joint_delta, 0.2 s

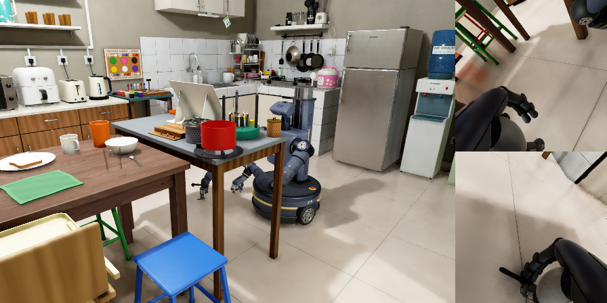R joints 53 39 -101 45 -122 70 -43, 486 -510 35, -1 0 -100, -34 -94 0, 6, tips 14 34 125, 24 54 126, 7 56 125, -10 42 57, -22 41 52. L joints 47 5 -87 107 12 -94 78, 389 -117 233, 0 0 -100, -97 26 0, 32, tips 15 -24 124, 24 -70 125, 6 -70 125, -10 -40 66, -22 -39 59. Torso joints 108. Base. Camera 1567 1589 1248, -51 -80 -32, -84 54 0

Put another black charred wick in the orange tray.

R522559494603488531532494t502514495i498492497m499494497r499501499l500500500 L500500500500500500500501t500499500i500500500m500500500r500500500l500500500 B500500500
